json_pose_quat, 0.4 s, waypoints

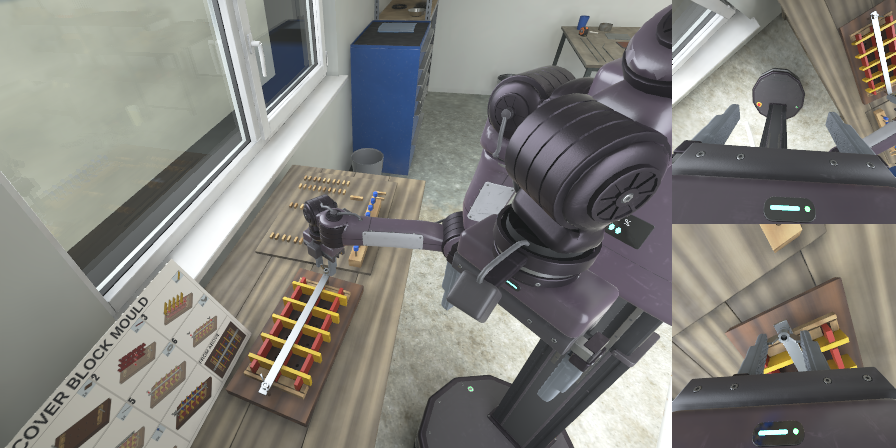R 296 -541 98, 0 0 -100, -25 97 0, 41. L 375 -24 520, 0 0 -100, 0 -100 0, 110. Base. Camera 602 56 854, -38 -64 -66, -84 55 -5
{"right": {"position": [0.296, -0.541, 0.098], "rotation": [0.001, -0.126, 0.992, 0.000], "gripper": 0.041}, "left": {"position": [0.375, -0.024, 0.520], "rotation": [0.001, -1.000, 0.000, 0.001], "gripper": 0.110}, "base": [0.000, 0.000, 0.000]}

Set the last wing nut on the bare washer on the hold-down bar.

{"right": {"position": [0.296, -0.540, 0.094], "rotation": [0.004, 0.303, 0.953, -0.002], "gripper": 0.031}, "left": {"position": [0.376, -0.025, 0.520], "rotation": [0.000, -1.000, 0.000, 0.000]}, "base": [0.000, 0.000, 0.001]}
